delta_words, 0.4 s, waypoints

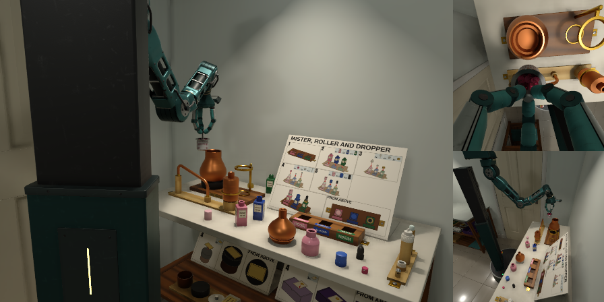R -94 181 1330, 0 100 1, 31 1 -95, 8, tips 0 -13 152, 11 6 152, -10 6 152. Base. Camera 1251, 0 20 98, 100 -2 0

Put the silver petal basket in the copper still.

R right 42 up 2 away 50 cw 8 close 8t500511494i484491490m516491490 B501500500
